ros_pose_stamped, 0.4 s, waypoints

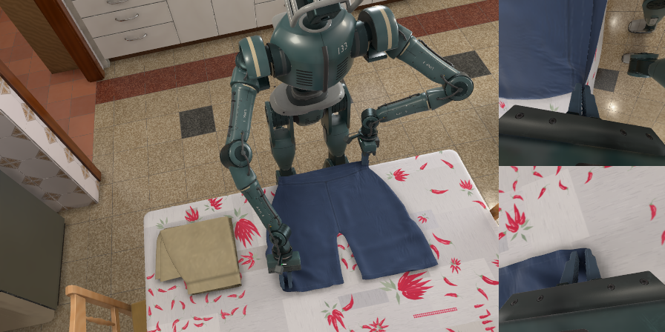R 663 -287 29, 57 -8 -82, -14 -99 0, 14. L 265 153 29, 29 -7 -95, -94 18 -30, 3. Base. Camera 997 -340 1404, -52 2 -85, 22 97 -11
right_pose: {position: {x: 0.6634, y: -0.2868, z: 0.0295}, orientation: {x: 0.951, y: -0.067, z: 0.300, w: 0.022}}
right_gripper: {position: 0.0136}
left_pose: {position: {x: 0.2653, y: 0.1526, z: 0.0286}, orientation: {x: -0.629, y: 0.763, z: -0.124, w: 0.090}}
left_gripper: {position: 0.0034}
base: {forward: 0.0000, left: 0.0000, turn_left: 0.000}

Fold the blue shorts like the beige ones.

right_pose: {position: {x: 0.6634, y: -0.2871, z: 0.0206}, orientation: {x: 0.951, y: -0.067, z: 0.300, w: 0.022}}
left_pose: {position: {x: 0.2652, y: 0.1527, z: 0.0286}, orientation: {x: -0.629, y: 0.763, z: -0.123, w: 0.090}}
left_gripper: {position: 0.0057}
